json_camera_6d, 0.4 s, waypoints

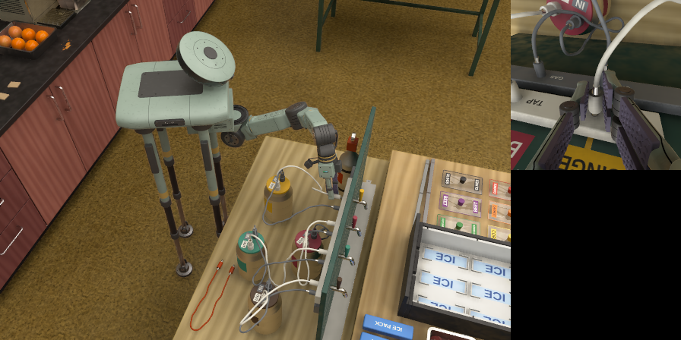R 281 85 1834, 19 84 51, 32 -54 78, 15. Base. Camera 1822, -4 -67 -75
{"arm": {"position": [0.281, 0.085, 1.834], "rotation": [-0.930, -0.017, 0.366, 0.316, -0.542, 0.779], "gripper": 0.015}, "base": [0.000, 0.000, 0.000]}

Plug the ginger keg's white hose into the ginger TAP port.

{"arm": {"position": [0.294, 0.088, 1.831], "rotation": [-0.925, 0.004, 0.379, 0.317, -0.538, 0.781], "gripper": 0.000}, "base": [0.000, 0.000, 0.000]}
